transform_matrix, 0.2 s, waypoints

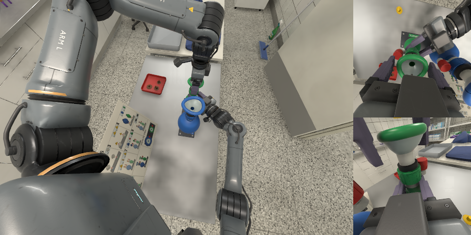R 516 273 923, 6 99 -14, 100 -6 0, 38. L 516 276 1010, 0 0 -100, -77 -63 0, 90. Base. Head 49 67. Camera 198 44 1508, 25 29 -92, 76 -65 0
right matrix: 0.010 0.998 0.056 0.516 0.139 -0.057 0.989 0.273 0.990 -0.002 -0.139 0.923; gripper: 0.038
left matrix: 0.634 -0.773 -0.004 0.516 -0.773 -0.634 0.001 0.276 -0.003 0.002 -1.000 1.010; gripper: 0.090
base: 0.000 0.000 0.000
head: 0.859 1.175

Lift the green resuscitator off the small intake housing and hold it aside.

right matrix: 0.011 0.998 0.059 0.516 0.140 -0.060 0.988 0.274 0.990 -0.002 -0.140 0.923; gripper: 0.000
left matrix: 0.644 -0.765 -0.005 0.516 -0.765 -0.644 -0.001 0.276 -0.003 0.004 -1.000 1.021; gripper: 0.094
head: 0.857 1.175
